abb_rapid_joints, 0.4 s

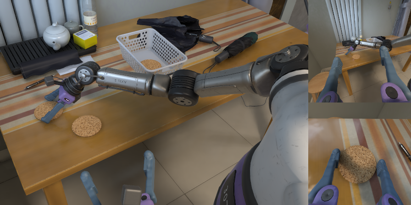R joints 50 19 -20 44 -132 48 -30, 767 -321 767, 69 26 -68, 35 -94 0, 98. L joints 15 19 -7 143 -111 66 -1, 384 72 1059, 43 -90 -7, -87 -43 22, 100. Torso joints 169. Camera 278 376 1506, 12 -74 -67, -98 -20 5
T_ROB_R: MoveAbsJ [50.3,19.1,-19.8,44.0,-131.6,48.0,-29.5], vmax, fine, tool0;
T_ROB_R: g_MoveTo 97.7;
T_ROB_L: MoveAbsJ [14.5,18.7,-7.4,142.5,-111.3,65.9,-1.1], vmax, fine, tool0;
T_ROB_L: g_MoveTo 100.0;
Set_torso [169.4];

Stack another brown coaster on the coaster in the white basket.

T_ROB_R: MoveAbsJ [50.0,19.9,-20.0,46.4,-132.3,49.4,-27.5], vmax, fine, tool0;
T_ROB_R: g_MoveTo 85.0;
T_ROB_L: MoveAbsJ [14.6,18.7,-7.4,142.6,-111.3,65.9,-1.0], vmax, fine, tool0;
